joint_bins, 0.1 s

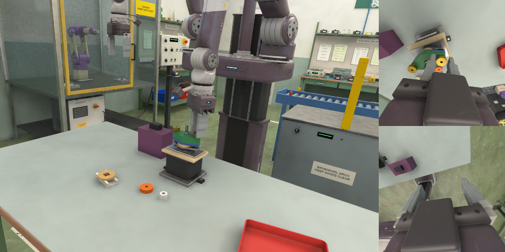R joints 36 9 19 113 -1 38 -36, 325 -384 369, 0 -1 -100, 0 -100 1, 94. L joints -13 38 31 103 1 9 168, 390 111 169, 1 0 -100, 42 91 0, 31. Torso joints 879. Base. Camera 1004 556 438, -75 -59 -31, -63 77 7

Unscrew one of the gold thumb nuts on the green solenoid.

128 128 128 128 128 128 128 255 127 128 128 127 118 129 98 103 128 128 128 128
